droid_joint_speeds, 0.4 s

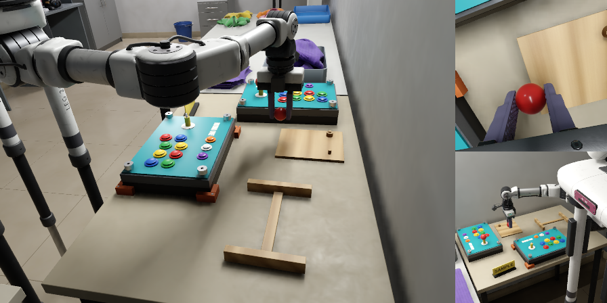R joints 11 88 -89 90 -93 92 -14, 709 305 84, 1 -2 -100, 100 4 1, 33. Torso joints 614. Base. Camera 881 -501 480, -32 79 -52, 94 34 -7

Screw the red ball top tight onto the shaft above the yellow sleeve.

[0.22, 0.05, 0.05, 0.65, 0.09, 0.05, -0.25, 1.00, -0.005, 0.000, 0.000, 0.000]
